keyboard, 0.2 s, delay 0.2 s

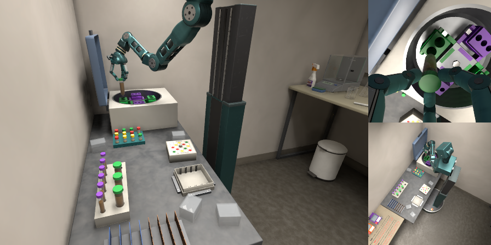R -392 292 1266, 0 100 -1, 88 1 48, 28, tips 0 -22 152, 19 11 152, -20 11 152. Base. Camera 610, 1 42 91, 100 -3 0

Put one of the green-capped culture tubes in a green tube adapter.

> a1 f2 e1 x15
